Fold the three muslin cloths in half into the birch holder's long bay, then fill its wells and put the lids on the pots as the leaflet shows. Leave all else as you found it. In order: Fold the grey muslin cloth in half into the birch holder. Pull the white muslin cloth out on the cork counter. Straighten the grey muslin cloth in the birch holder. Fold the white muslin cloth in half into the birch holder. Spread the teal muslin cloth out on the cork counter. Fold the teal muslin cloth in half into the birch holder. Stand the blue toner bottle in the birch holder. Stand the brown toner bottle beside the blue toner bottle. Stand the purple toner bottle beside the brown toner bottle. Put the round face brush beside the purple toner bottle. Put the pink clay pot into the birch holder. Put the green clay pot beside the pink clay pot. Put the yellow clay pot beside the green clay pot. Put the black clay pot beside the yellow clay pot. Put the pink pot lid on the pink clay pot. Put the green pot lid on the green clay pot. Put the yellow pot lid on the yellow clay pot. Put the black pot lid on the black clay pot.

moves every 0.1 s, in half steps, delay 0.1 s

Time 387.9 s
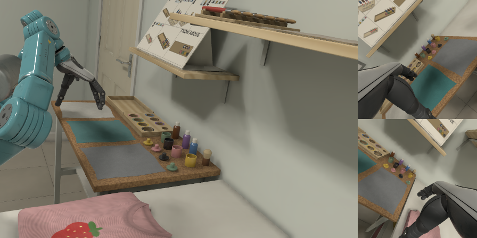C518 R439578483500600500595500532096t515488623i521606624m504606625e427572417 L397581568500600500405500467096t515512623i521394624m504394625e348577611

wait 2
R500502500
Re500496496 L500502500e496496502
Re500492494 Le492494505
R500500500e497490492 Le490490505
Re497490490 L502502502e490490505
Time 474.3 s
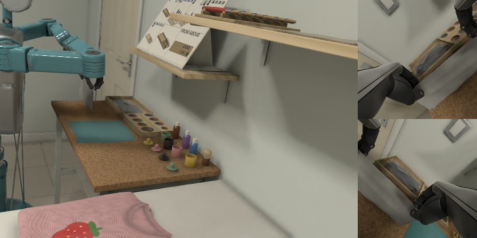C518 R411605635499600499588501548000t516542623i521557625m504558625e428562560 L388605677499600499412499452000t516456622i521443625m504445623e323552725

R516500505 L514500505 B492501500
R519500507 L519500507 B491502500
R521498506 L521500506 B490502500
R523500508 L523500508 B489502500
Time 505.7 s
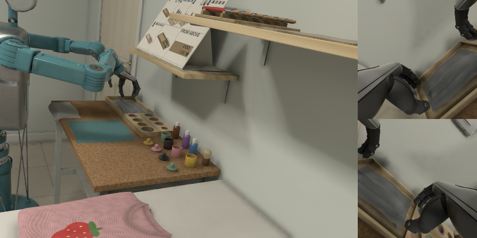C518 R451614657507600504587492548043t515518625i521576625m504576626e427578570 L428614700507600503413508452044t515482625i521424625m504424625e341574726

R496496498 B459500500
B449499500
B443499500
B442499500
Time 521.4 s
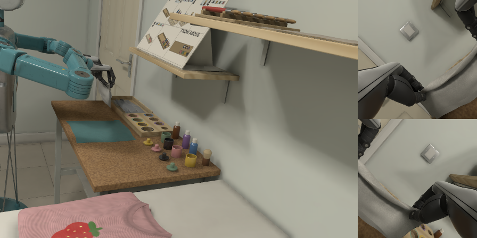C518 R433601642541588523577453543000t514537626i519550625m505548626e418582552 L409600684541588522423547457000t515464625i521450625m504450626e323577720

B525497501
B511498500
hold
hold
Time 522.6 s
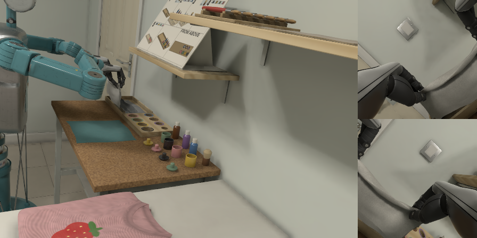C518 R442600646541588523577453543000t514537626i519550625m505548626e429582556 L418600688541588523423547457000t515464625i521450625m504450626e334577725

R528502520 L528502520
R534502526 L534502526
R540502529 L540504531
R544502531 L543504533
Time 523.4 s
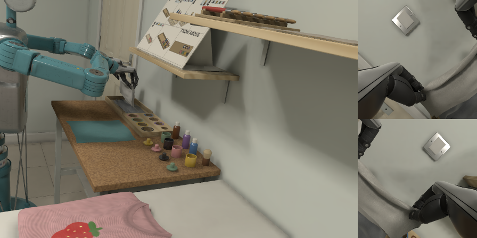C518 R457602658541588523577453544000t515537626i519550625m505548626e429581563 L434601700541588523423547457000t515464625i521450625m504450626e336576724

R542502531e498496526 L543504533
R544502531 L542502531
R542502529502502500500 L542502531502502500500
R538502527 L538502529
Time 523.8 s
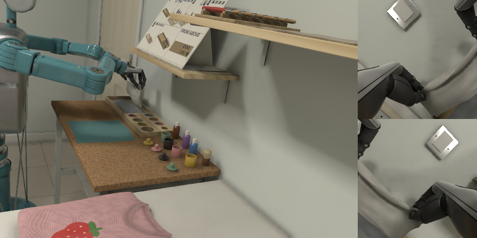C518 R467602664541588523577453543000t515537626i519550625m505548626e429580569 L443602707541588523423547457000t515464625i521450625m504450626e339576722

R530502524 L532502524
R521502516 L523502516
R517500511 L517500511
R508500505
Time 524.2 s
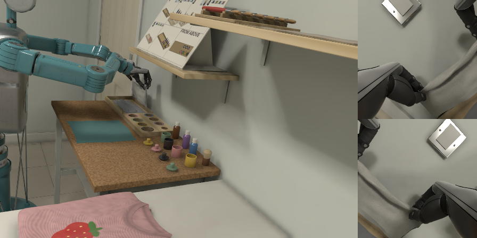C518 R473603669541588523577453542000t515537626i519550625m505548626e427580574 L449603712541588523423547458000t515464625i521450625m504450626e343576719

hold
hold
hold
hold
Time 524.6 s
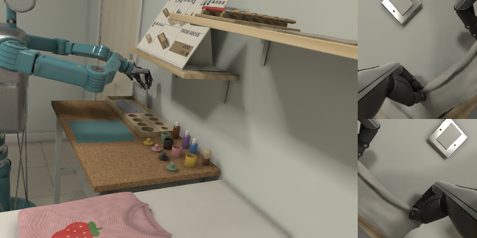C518 R473602669541588523577453542000t515537626i519550625m505548626e427580575 L450602712541588523423547458000t515464625i521450625m504450626e343576719

hold
hold
hold
R500504500 L500504502
R500510500 L500510500
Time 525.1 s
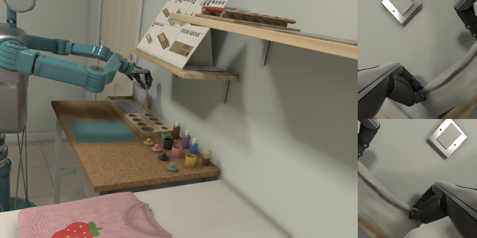C518 R473603669541588523577453542000t515537626i519550625m505548626e427580574 L449603712541588523423547458000t515464625i521450625m504450626e343576719

R500516500 L498516500
R498520500 L498520498
R498524498 L498526500
R496528498e498506496 L498530498e498508498
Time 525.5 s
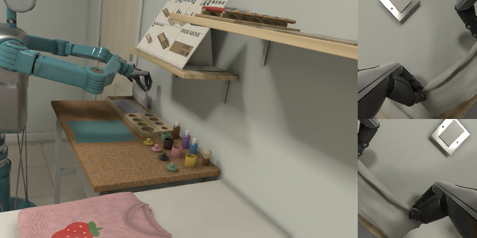C518 R473606669541588523577453542000t515537626i519550625m505548626e427581574 L449605712541588523423547458000t515464625i521450625m504450626e343578719

R494530496498500500500e498508496 L494530496
R492528495e498512494 L490528495
R487528493 L485528493
R483524491 L483524491
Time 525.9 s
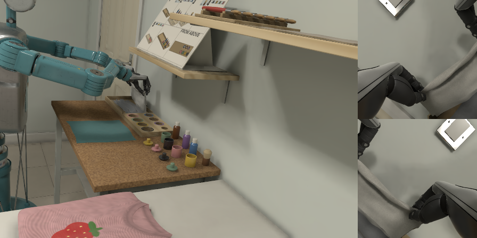C518 R472612668541588522577453543000t515537626i519550625m505548626e427584573 L448612711541588523423547458000t515464625i521450625m504450626e341580719

R479522490502500498500 L481524489500498498500
R481522489 L481522489
R481524487 L481522489
R479522490 L479522490
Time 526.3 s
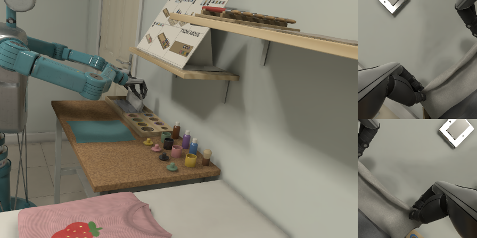C518 R468617666542588523577452542000t515537626i519550625m505548626e426587571 L444617709542588523424548457000t515464625i521450625m504450626e339584720

R479522490 L479522488
R481522489500500498500 L479522490
R481522487 L481522489502500498500
R479522488 L481522489
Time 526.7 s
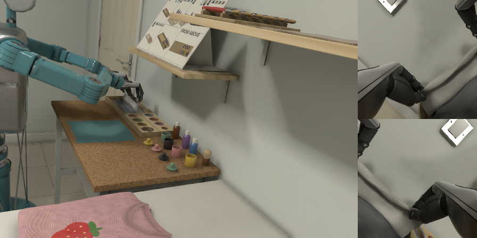C518 R464621664543587523577452542000t515537626i519550625m505548626e425591568 L440621707542588523424548457000t515464625i521450625m504450626e336587721

R479520490 L479522490
R479520490502500498500e499508490 L479520490e488508505
R483520491 L483518489e490506505
R485516493 L485514491500500498500e492506503
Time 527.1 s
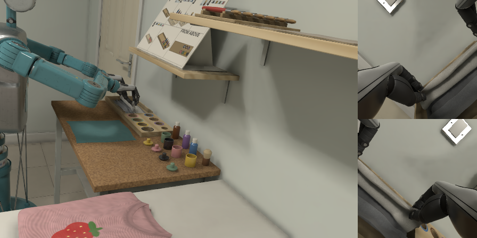C518 R459626661543587524576451542000t515537626i519550625m505548626e425594566 L436626704543587524424549457000t515464625i521450625m504450626e334590721

R489512493 L490512495
R492508495 L492510497
hold
hold
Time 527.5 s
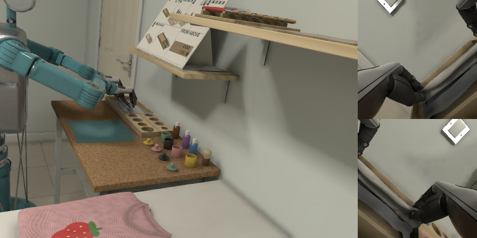C518 R457628660544587524576450542000t515537626i519550625m505548626e425595565 L433628703544587524425550457000t515464625i521450625m504450626e333591722

hold
R498502500 L498502498
R496504498 L496502496500502502500
R492506497498500502500 L492504497
R492506495 L492506495500500502500
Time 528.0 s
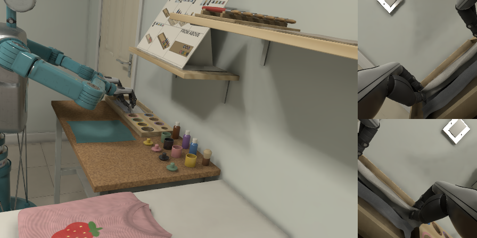C518 R456629660544587524576450542000t515537626i519550625m505548626e424595564 L432629703543587524424549458000t515464625i521450625m504450626e332591722

R490506495498498502500 L489508493498500504500
R490506495500498504500 L491508493
R492506497500500504500 L492506497
R494504498 L494504498500500502500
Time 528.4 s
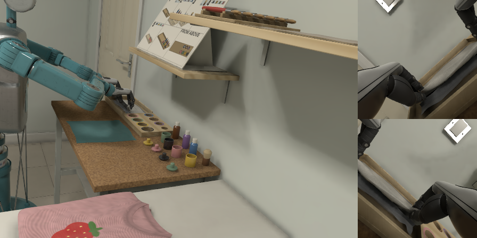C518 R454630659541588524577452543000t515537626i519550625m505548626e424596563 L430631701542588523423548458000t515464625i521450625m504450626e331592722

hold
hold
hold
Rt502518493i501490496m499495497 Lt501482494i499510496m501505497
Rt501507496i502500499m499504498 Lt501492497i500499499m500497499
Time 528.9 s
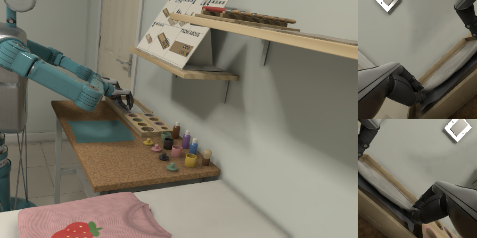C518 R453631659541588523577453543000t515537626i519550625m505548626e424596564 L430631701541588523423547458000t515464625i521450625m504450626e331592722

Rt500495498i502512500m499514500 Lt500504499i500488501m500488500
Rt500491499i500514500m500517500 Lt500508500i499487500m500486500
Rt500488501i500515500m500514501 Lt500511500i499485499m500488499
Rt500493501i500508500m500507500 Lt500507500i500492499m500494499
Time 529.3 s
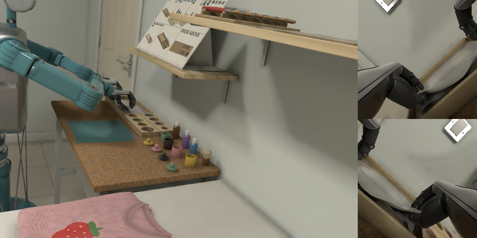C518 R453631659541588523577453543015t515532624i521561625m504562625e424596564 L430631701541588523423547458014t515468624i521440626m504438626e331592722

Rt500498500i500503500m500502500 Lt500502500m500498500
hold
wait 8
R496498496498500500500 L496498496
R492496495498500502500 L492494495498500502500
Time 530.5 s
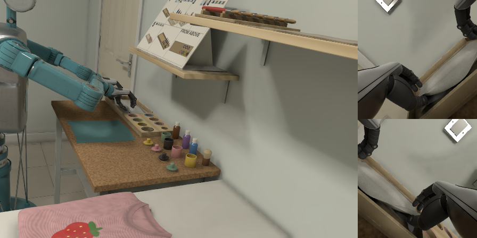C518 R453631659541588523577453543023t515528624i521566625m504566625e424596564 L430631701541588523423547458023t515472624i521434625m504434625e331592722

R487492493496500504500 L485490493496500504500
R483488489496500506500 L483488491496500506500
R481482485495500508500 L479482488495500508500
R479476484495500510500 L479478484495500510500
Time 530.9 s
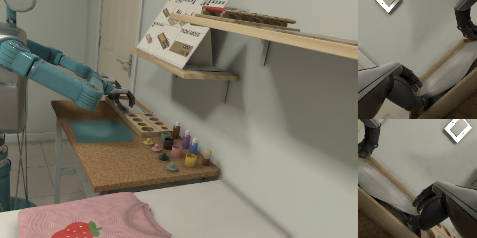C518 R450629656538590521579457544023t515528624i521566625m504566625e425595562 L427629699538590521421543456023t515472624i521434625m504434625e330590723

R479474484495500510500 L479474482495500510500
R481474481493500511500 L481472481495500510500e506476506
R485472481493500511500 L483472481495500510500
R485470481493500511500 L485472481493500513500
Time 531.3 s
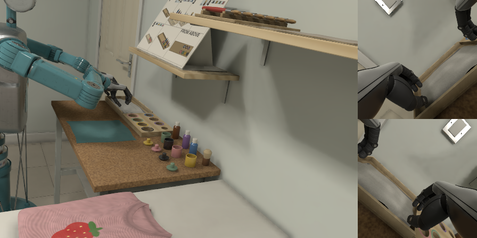C518 R446624652531594517582465546023t515528624i521566625m504566625e426592561 L422623695531593517418536455023t515472624i521434625m504434625e331586724

R485470481495500512500e510474493 L487470481493500513500
R485470481495500512500 L485470481495500512500
R487472481493500511500 L485472481495500510500
R485472483493500511500 L485472481493500511500
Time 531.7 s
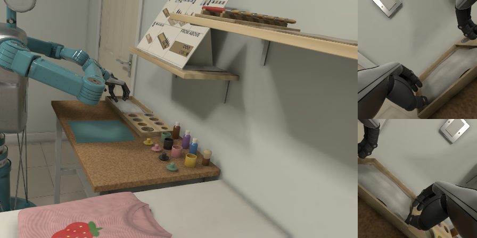C518 R443618649524596514584473547023t515528624i521566625m504566625e428588559 L419618692524596513416527454023t515472624i521434625m504434625e333583724

R487474485495500510500 L487476483495500510500
R489478487495500508500 L489480487497500508500
R493484488496500506500 L493484490496500506500
R494490494498502504500 L495488492496500504500
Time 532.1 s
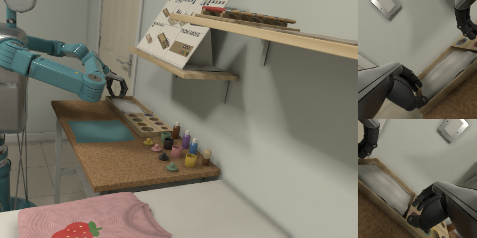C518 R440613645517598509586480548023t515528624i521566625m504566625e429585559 L416613688517598510414520453023t515472624i521434625m504434625e335580724

R498496496 L498494496
hold
R500500500
hold
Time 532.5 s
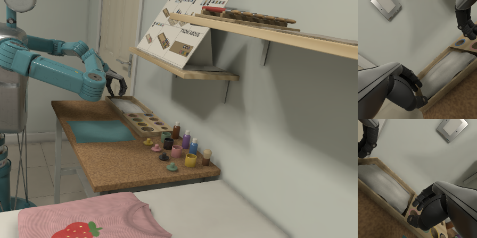C518 R439611644515598508586482547023t515528624i521566625m504566625e429584559 L415611687516598508414518452023t515472624i521434625m504434625e335579724

hold
R501500488498500502500t500494500i500506500m500505500 L501500488500500502500t500506500i500495501m500495500
R504502474t500488500i500511500m500511500 L502502474t500511500i500489501m500489500
R505502456498500502500t500484500i500516500m500516500 L505502456500500502500t500516500i500485500m500484500e531496480
R506504441498498502500t500482500i500517500m500518500 L506504441498500504500t500518500i500483500m500483500e540496471
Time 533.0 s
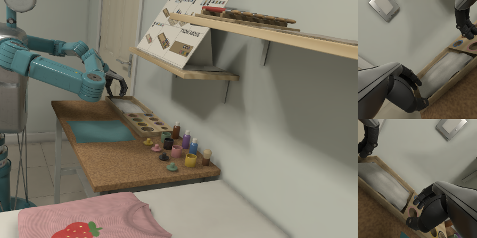C518 R439612639514599507586484548043t515518624i521576625m504576626e429584554 L415612682515599508414517452043t515482625i521424626m504424625e339579721

R509504427498498504500t500482500i500518500m500518500 L509506427498500504500t500519500i500482500m500482500e551500458
R510506415498500506500t500481500i500517500m500518500 L510508415498500504500t500519500i500482500m500482500
R509506409496500506500i500512500 L509506409498500506500
R509504407496500506500 L509506407496500506500
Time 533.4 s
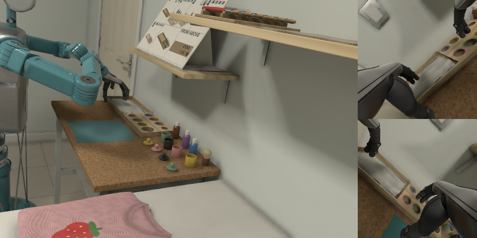C518 R441613624512599507587487548083t515498624i521596626m504596626e427583541 L417613667512599507413514452083t515502625i522404626m504404626e348579714

R509504409496500506500 L509506407496500504500e553498434
R509506409496500504500 L509506407496500504500e551478436
R509506409496500504500 L509506409498500504500e547476432
R509506409496500506500 L509506409498500506500e543476429
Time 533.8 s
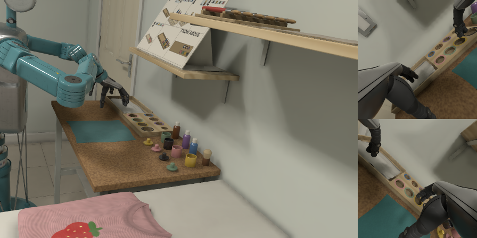C518 R443614605508600504587491549091t515494624i521600626m504600626e421580520 L419614647508600505413509452091t515506625i522401626m504400625e360578700

R509512409496500506500 L507514409496500506500e539464427
R507522411496500506500 L508524413496500504500e531468429
R506536417496502506500 L506536419496500504500e523496430
R504544423496502506500 L504544423496500506500e517518433
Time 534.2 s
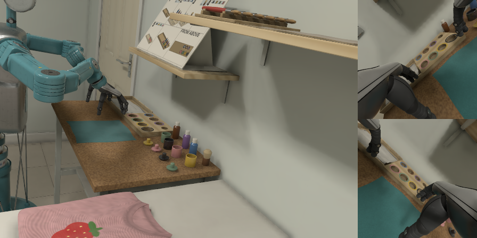C518 R444617586504600502587496549091t515494624i521600626m504600626e409573502 L421618629504600503413505451091t515506625i522401626m504400625e368572685

R503546436 L503546436496502504500
R502540448498500504500 L502538450496502502500e505532454
R499530460 L501530464498500502500e501526464
R500520472498500502500 L500522474e500518474
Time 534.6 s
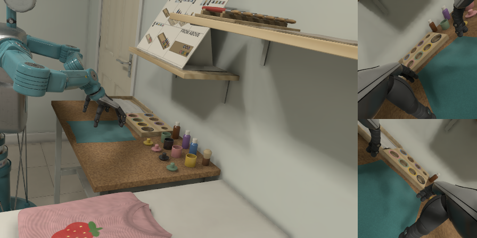C518 R445626573501600500587500549091t515494624i521600626m504600626e399567493 L421627616500600501412500452091t515506625i522401626m504400625e371577672

R501512486 L501512486
hold
hold
R500500500
hold
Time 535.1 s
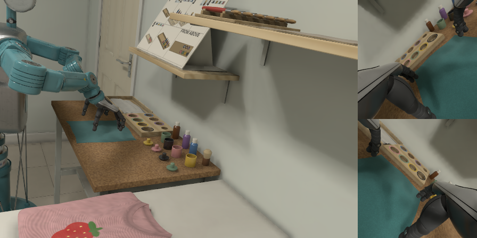C518 R445628570500600499587500549091t515494624i521600626m504600626e397566492 L421629613500600501412500452091t515506625i522401626m504400625e371579668

R500502500 L500502500
R500506500 L500506500
R500512500 L502510500
R500516500 L502514500498500500500
R500520500 L502518500
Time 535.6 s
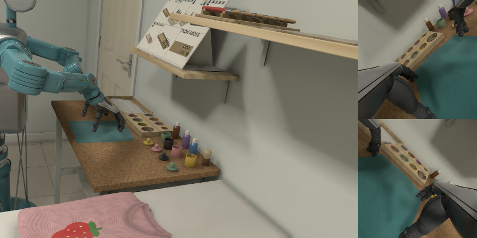C518 R445630570500600499587500549091t515494624i521600626m504600626e397566492 L422631613500600501412500452091t515506625i522401626m504400625e371580668

R498526500502500500500 L502524500
R498526498 L502524498
R500522498 L500522498
R502518500 L500516498e494522498
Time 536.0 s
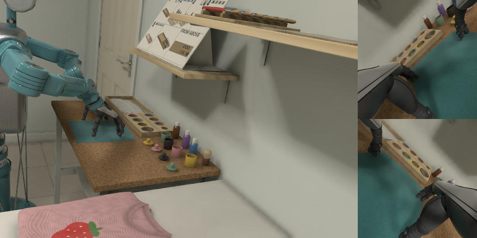C518 R445635570500600500587500549091t515494624i521600626m504600626e397567492 L422635613500600500412500452091t515506625i522401626m504400625e370582668

R502514500 L502512500e494524498
R500508500 L502508500e496518498
hold
hold
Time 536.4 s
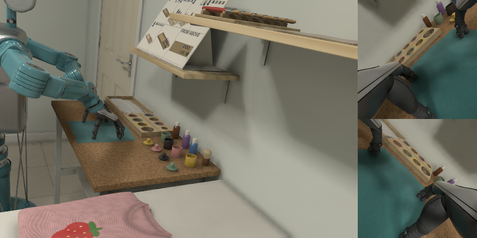C518 R445638570500600500587500549091t515494624i521600626m504600626e398568492 L422638613500600500412500452091t515506625i522401626m504400625e369586667

R500500500
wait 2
R500502500 L500504500
R500504500 L500506500
R500508500 L500508500
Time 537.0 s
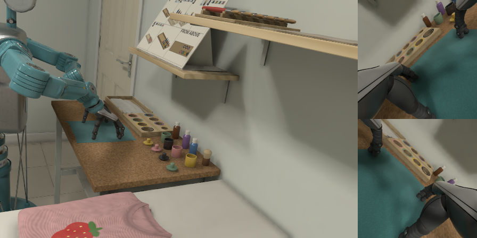C518 R445638570500600500587500549091t515494624i521600626m504600626e398568492 L422638613500600500412500452091t515506625i522401626m504400625e369587667

R500508500 L500508500
R500508500m501501500 L500508500
R500508500 L500508500
Lm501499500
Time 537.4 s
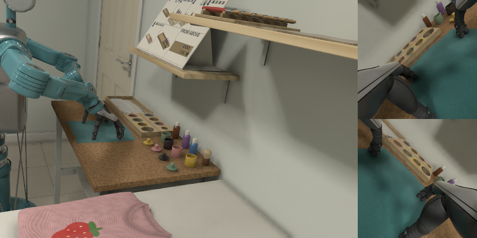C518 R445638570501600500587499548091t515493624i521600626m504599625e398568493 L422639613501600500412501452091t515506625i522401626m504400625e369587667

hold
L500508500
hold
Rm501502500 Lm501499501
R500508500
Lt500500499
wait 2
Rm501502501
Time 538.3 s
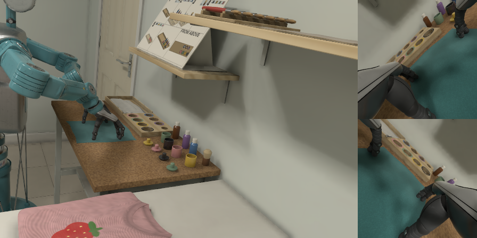C518 R445638570501600500588499548091t515493624i521600626m504600625e398568493 L422639613501600501413501451091t515506624i522401626m504400625e369587667

hold
Lt500500501
Rt500501501
Rt500507500i500495500m500495500 Lt500491501i500505500m500506501
Rt500512500i500489500m500489500 Lt500488500i500511500m500512500
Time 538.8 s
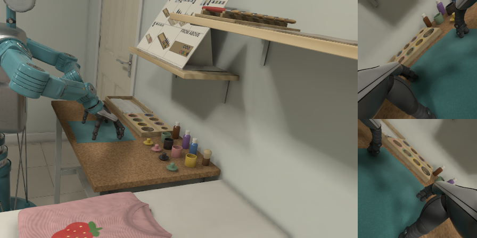C518 R445638570501600500588499548091t515493625i521600626m504599625e398568493 L422639613501600501413501451091t515506625i522401626m504400625e369587667

Ri500489500m500488500 Li500511500m500512500
R498508500t500512500i500490500m500500501 Lt500489500i500510500m500501500
Rt500504500i500499500m500498500 Lt500490500i500504500m500497500
Rt500510501i500496500m500495500 L498508500t500494500i500504500
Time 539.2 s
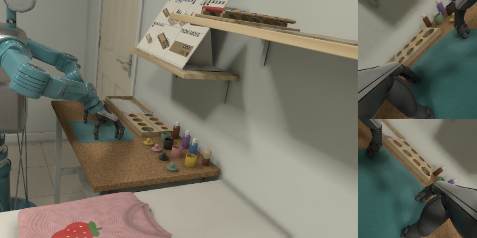C518 R445638570501600500587499549073t515503624i521587626m504596625e398568493 L422639613501600500412501452074t515497624i521412626m504404625e369587667

Rt501515500i500493500m501491500 Lt500495500i500504500
Rt501517500i500491500m501490500 Lt500495500
Rt501517500 Lt500495500
R500508498t501516499i500491499m500492500 Lt500497500i500502500m500502500
